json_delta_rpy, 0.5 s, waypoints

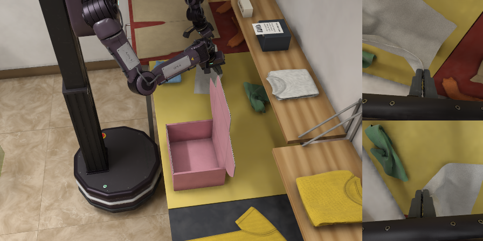R 564 -98 144, 45 14 -88, -88 24 -41, 2. L 572 109 143, 41 1 -91, -22 97 -9, 3. Base. Camera 153 -1455 1397, 11 65 -75, 98 -17 -1

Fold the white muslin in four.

{"right": {"position": {"x": 5.2, "y": 0.1, "z": -15.2}, "rotation": {"roll": -1.2, "pitch": 0.5, "yaw": 0.0}, "grip": 0.00}, "left": {"position": {"x": 5.8, "y": -0.5, "z": -14.5}, "rotation": {"roll": 0.3, "pitch": 0.3, "yaw": 1.5}, "grip": 0.05}, "base": {"forward": 0.1, "left": 0.1, "turn_left": 0.0}}
